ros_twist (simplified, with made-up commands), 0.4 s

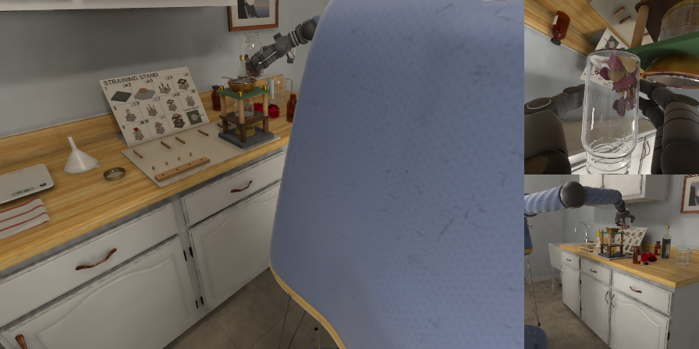R 853 -417 1227, 70 55 -45, -68 72 -18, 75, tips 0 -49 176, 15 50 178, -15 47 178. Base. Camera -110 419 1426, 64 -57 -52, -68 -73 -2

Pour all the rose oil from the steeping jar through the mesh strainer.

twist: {linear: {x: 0.001, y: -0.001, z: -0.006}, angular: {x: 0.35, y: 0.17, z: 0.00}}
gripper: {position: 0.060}
thumb: {thumb_x: 0.000, thumb_y: 0.000, thumb_z: 0.000}
index: {index_x: 0.000, index_y: 0.000, index_z: 0.000}
middle: {middle_x: 0.000, middle_y: 0.000, middle_z: 0.000}
cmd_vel: {linear: {x: 0.000, y: 0.000}, angular: {z: 0.000}}
